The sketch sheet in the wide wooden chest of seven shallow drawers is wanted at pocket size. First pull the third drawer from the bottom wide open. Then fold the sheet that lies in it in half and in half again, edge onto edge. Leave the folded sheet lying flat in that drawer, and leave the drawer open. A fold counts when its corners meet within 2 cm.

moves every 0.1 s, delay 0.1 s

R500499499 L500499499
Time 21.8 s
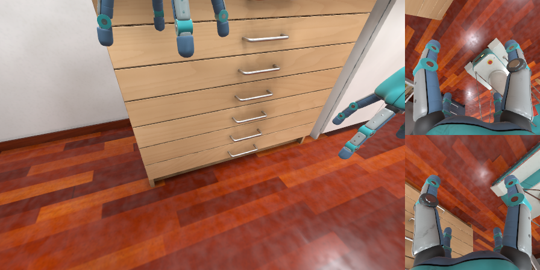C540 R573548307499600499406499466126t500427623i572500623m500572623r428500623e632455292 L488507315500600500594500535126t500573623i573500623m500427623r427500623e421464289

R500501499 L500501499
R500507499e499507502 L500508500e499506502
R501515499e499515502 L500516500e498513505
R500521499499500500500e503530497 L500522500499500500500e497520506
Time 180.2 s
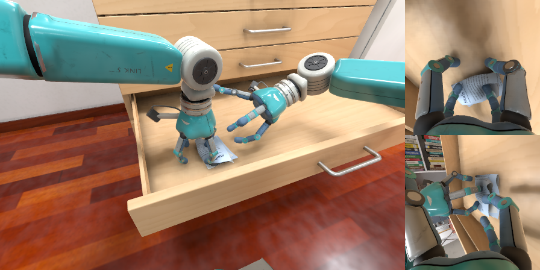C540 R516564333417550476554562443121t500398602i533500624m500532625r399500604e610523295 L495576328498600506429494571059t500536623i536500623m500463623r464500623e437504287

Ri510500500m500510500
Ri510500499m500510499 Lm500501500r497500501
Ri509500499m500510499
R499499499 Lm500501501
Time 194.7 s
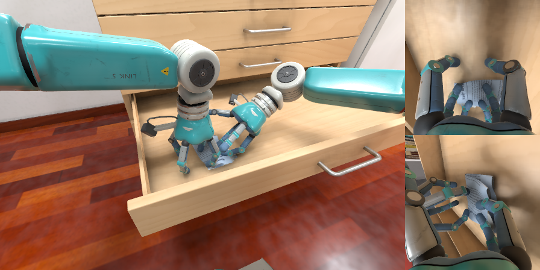C540 R508574329428562469568556452107t500398602i517500623m500518623r399500604e602525301 L493577323498600500408498540059t500536623i536500623m500463623r464500623e435507285

L500496499m500501501
L500495500501500499500m500500501
L500493500
L499492500501500498500
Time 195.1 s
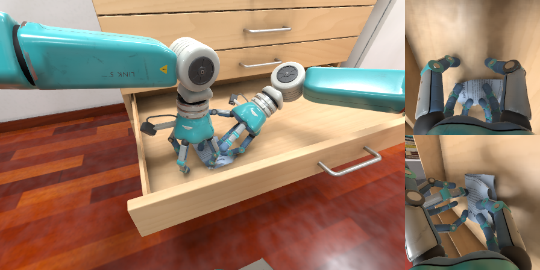C540 R508574329428562469568556452107t500398602i517500623m500518623r399500604e602525301 L493576323499600501408499540059t500536623i536500623m500464624r463500623e433506285

L498489499500500497500
L497488499500500497500
L494485500500500497500
L491483500501500498500
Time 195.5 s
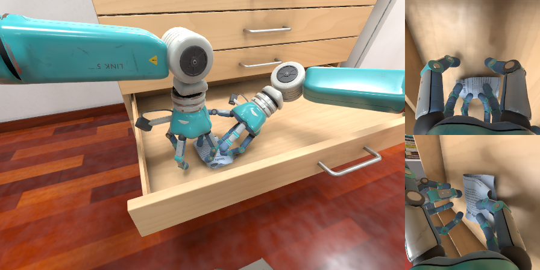C540 R508574329428562469568556452107t500398602i517500623m500518623r399500604e602525301 L492571322503600501409502540059t500536623i536500623m500464624r463500623e428505286

L488483500501501499500
L488484500500502499500
L492489500
L498495500500501500500
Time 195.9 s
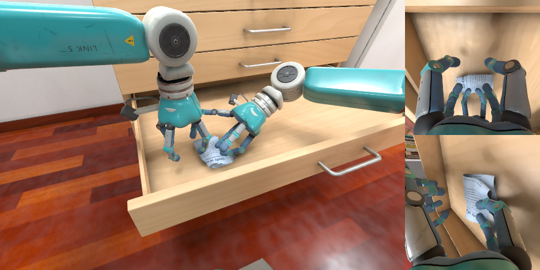C540 R508574329428562469568556452107t500398602i517500623m500518623r399500604e602525301 L488565323505600502409504542059t500536623i536500623m500464624r463500623e422503287

hold
hold
R500498499
R500496499
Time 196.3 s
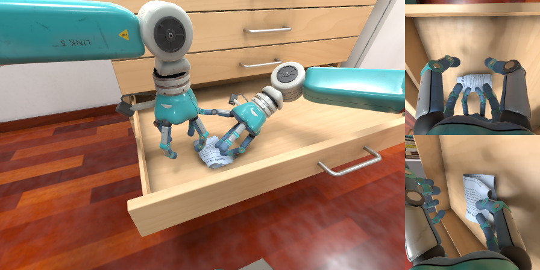C540 R508574329428562469568556452107t500398602i517500623m500518623r399500604e602525301 L487564323505600502409504542059t500536623i536500623m500464624r463500623e422503287

R500495500
R500495500
R500494500
R500493500
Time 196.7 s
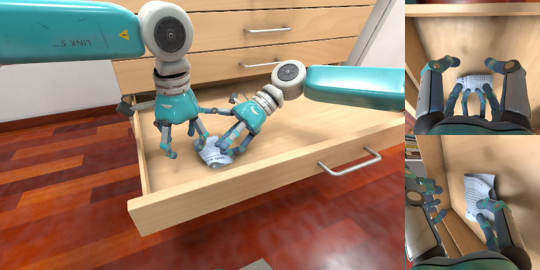C540 R508573329428562469568556452107t500398602i518500623m500518623r399500604e602524301 L487564323505600502409504542059t500536623i536500623m500464624r463500623e422503287

R501493500
R501492500
R501491500
R501489500
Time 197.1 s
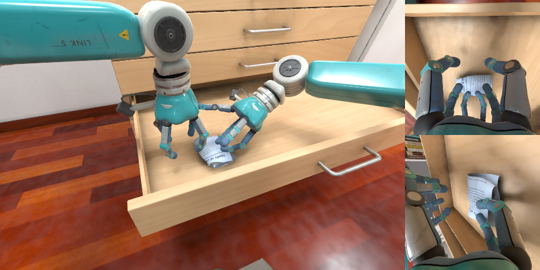C540 R508571329428562469568556452107t500398602i518500623m500518623r399500604e603524301 L487564323505600502409504542059t500536623i536500623m500464624r463500623e422503287

R502488500
R504487500
R509485502500501501500
R514483504499502502500
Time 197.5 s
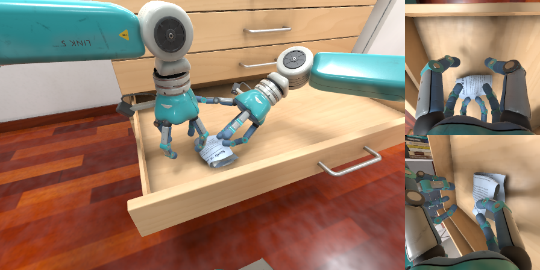C540 R510565330427562469568556452107t500398602i518500623m500518623r399500604e606521302 L488564323505600502409504542059t500536623i536500623m500464624r463500623e422503287

R520486506499502502500
R523489507500502502500
R515493505500501502500
R505497502
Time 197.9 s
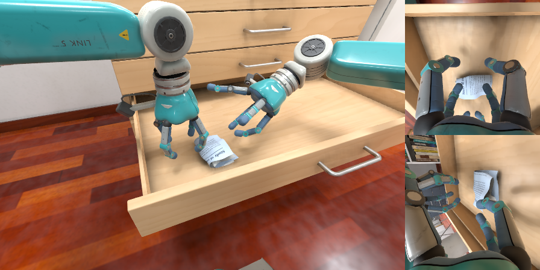C540 R518560332425559471564558450107t500398602i518500623m500518623r399500604e612517299 L488564323505600502409504542059t500536623i536500623m500464624r463500623e422503287

hold
hold
Ri507500500m500507500
hold
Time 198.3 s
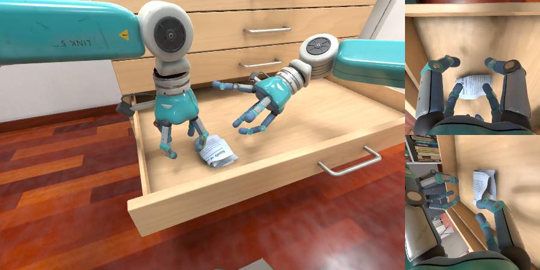C540 R519560333424559471564558450107t500398602i518500623m500518623r399500604e612517299 L487564323505600502409504542059t500536623i536500623m500464624r463500623e422503287

hold
hold
hold
hold
hold
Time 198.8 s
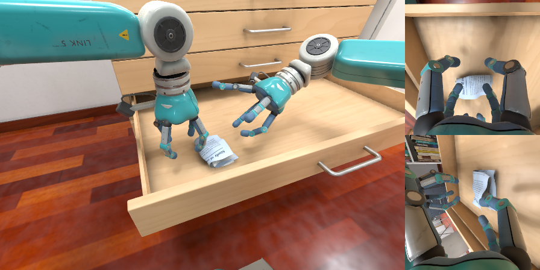C540 R519560333424559471564558450114t500398602i525500623m500525623r399500604e612517299 L487564323505600502409504542059t500536623i536500623m500464624r463500623e422503287

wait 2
R491500496500497500500 L502504496500497500500t500491500i491500500m500509500r509500500
R482503493500495500500 L504508492500494500500t500496499i496500499m500504499r504500499
R479504492500494500500 L505510490500492500500t500489497i484500496m500517495r516500496e502506498
R480503492500494500500 L504510491500493500500t500495500i495500500m500506500r505500500
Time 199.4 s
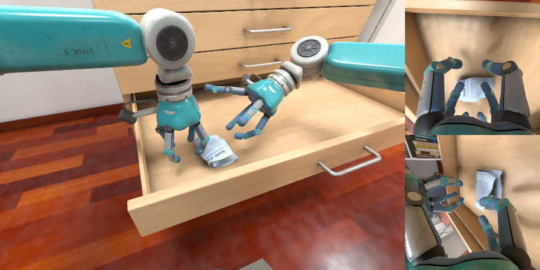C540 R513561330426559466567558454114t500398602i525500623m500525623r399500604e607520302 L489568320505600502406504535046t500530622i530500622m500471623r470500622e422505286

R479503491500494500500 L503512495500496500500t500497501i497500501
R481504492500494500500 L502514498t500498502i499500502m500500502r501500502
R488508495 L501514500t500493497i489500496m500511496r511500496
R495512498 L501512500t500498500i498500500m500501500r502500500
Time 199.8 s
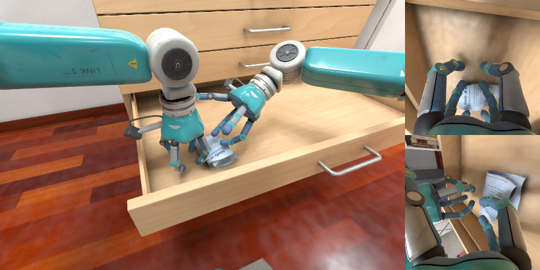C540 R505564327429558460571558459114t500398602i525500623m500525623r399500604e600523305 L490574319505600502405504532034t500524623i524500623m500477623r476500623e424508285

R498513499 L501509500
R499512499 L501506500
R500511499 L501502500
R501509499 L502499500
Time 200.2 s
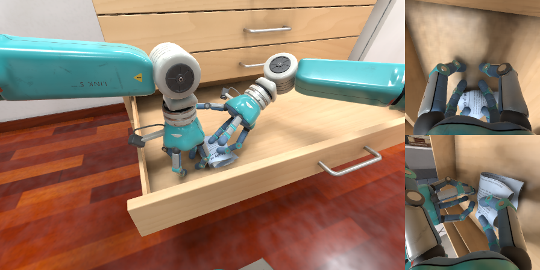C540 R504569327429558460571558459114t500398602i525500623m500525623r399500604e599525304 L490577319505600502405504532034t500524623i524500623m500476623r476500623e425509284

R501507500
R500506500 L501499501t500501500
R500503500
R500501500
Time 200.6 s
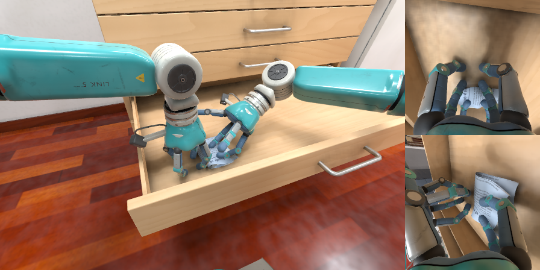C540 R504573327429558460571558459114t500398602i524500623m500525623r399500604e598526303 L491577319505600502405504532035t500524623i524500623m500476623r476500623e426509284

hold
hold
R500499499
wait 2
R499499499
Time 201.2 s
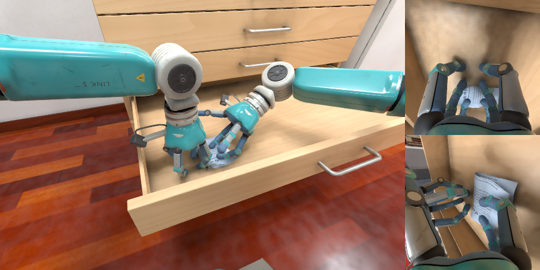C540 R504573327429559461571558459114t500398602i524500623m500525623r399500604e598526303 L491577319505600502405504532035t500524623i524500623m500476623r476500623e426509284

R497499498
R495499497
R495499497
R496499498
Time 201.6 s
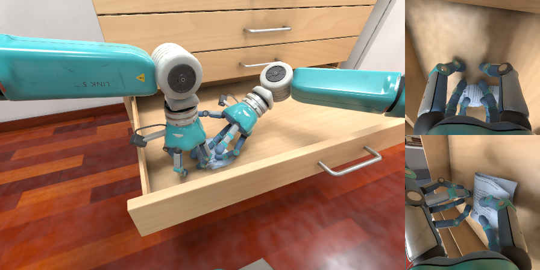C540 R503573326429559461571558459114t500398602i524500623m500525623r399500604e597527303 L491577319505600502405504532035t500524623i524500623m500476623r476500623e426509284

R496499498
R495499498
R495499497
R496499497
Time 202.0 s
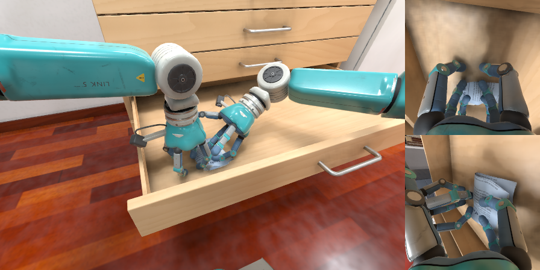C540 R501573325429559461571558459114t500398602i524500623m500525623r399500604e596527303 L490577319505600502405504532035t500524623i524500623m500476623r476500623e426509284

R497499498
hold
Lt500501501
Lm500499500
